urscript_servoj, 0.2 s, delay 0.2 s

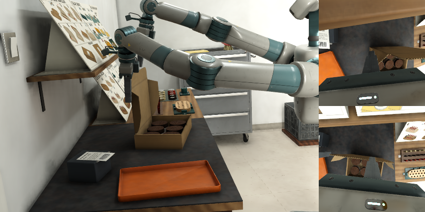R joints 117 -6 -98 24 103 -97 30, 804 -17 342, 26 1 -97, 1 -100 0, 0. L joints 99 26 -72 55 92 -98 42, 794 217 230, 15 -24 -96, 16 -95 27, 0. Torso joints 528. Base. Camera 333 1547 519, 24 -94 -23, -97 -23 -8
servoj([2.0382, -0.1108, -1.7028, 0.4160, 1.7960, -1.6855, 0.5210]) # right
rq_move(255) # right
servoj([1.7282, 0.4606, -1.2560, 0.9679, 1.6050, -1.7096, 0.7304]) # left
rq_move(255) # left
set_torso([0.528])
set_base([0.000, 0.000, 0.0000])

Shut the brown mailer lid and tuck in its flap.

servoj([2.0321, -0.0555, -1.6980, 0.5455, 1.7927, -1.6600, 0.5930]) # right
servoj([1.7282, 0.4598, -1.2559, 0.9675, 1.6050, -1.7103, 0.7309]) # left
set_base([0.000, 0.000, 0.0001])
